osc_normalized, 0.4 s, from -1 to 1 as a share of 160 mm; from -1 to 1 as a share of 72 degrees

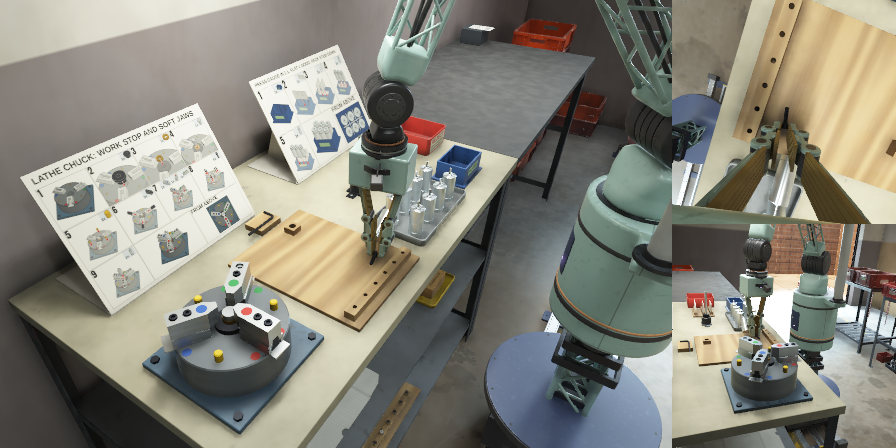R 490 376 35, 0 0 -100, 98 22 0, 12. Base. Camera 94 1133 701, 45 -67 -58, -83 -56 1

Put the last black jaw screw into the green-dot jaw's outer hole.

[-0.001, 0.014, 0.147, -0.015, -0.002, 0.000, 1.00, 0.000, 0.000, 0.000]
